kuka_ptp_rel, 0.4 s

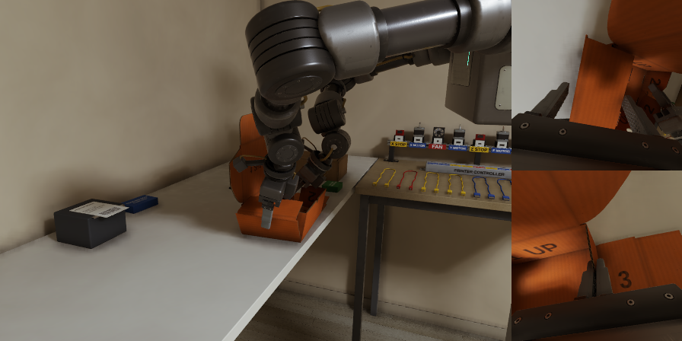R joints 76 18 -117 107 -65 -61 2, 524 -154 842, 63 -4 -77, -7 -100 0, 2. L joints 80 30 -111 105 -34 -17 -26, 513 78 881, 23 -48 -85, -6 -88 47, 87. Torso joints 799. Base. Camera 285 958 1191, 28 -93 -23, -96 -29 0

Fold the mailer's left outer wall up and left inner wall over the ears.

R: GRIP(0.0)
L: PTP_REL {A1 0.83, A2 -1.56, A3 0.27, A4 0.08, A5 -1.85, A6 -0.52, A7 1.97}
L: GRIP(64.6)
